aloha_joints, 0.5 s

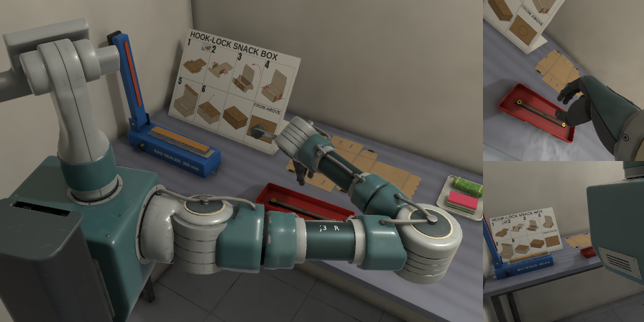R joints 74 80 -76 130 51 -75 69, 474 -282 129, 4 -1 -100, 97 -24 4, 17, tips 15 30 125, 24 63 125, 7 63 125, -10 40 66, -22 39 60. Torso joints 633. Camera -384 -351 860, 75 20 -63, 25 -97 -1
[1.300, 1.392, -1.322, 2.267, 0.886, -1.305, 1.196, 0.18, 0.015, 0.030, 0.125, 0.024, 0.063, 0.125, 0.007, 0.063, 0.125, -0.010, 0.040, 0.066, -0.022, 0.039, 0.060, 0.633]

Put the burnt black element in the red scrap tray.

done
